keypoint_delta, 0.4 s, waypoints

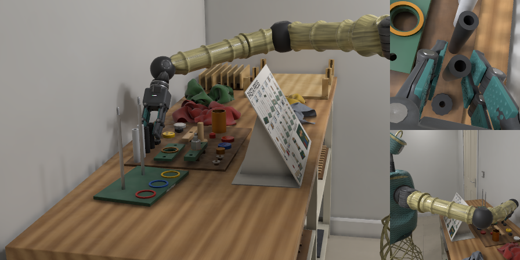R -166 578 2026, -18 79 -59, -96 0 29, 31. Base. Camera 643, -1 27 96, 100 4 0

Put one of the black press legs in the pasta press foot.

R500501501477499505519499493 B500500500
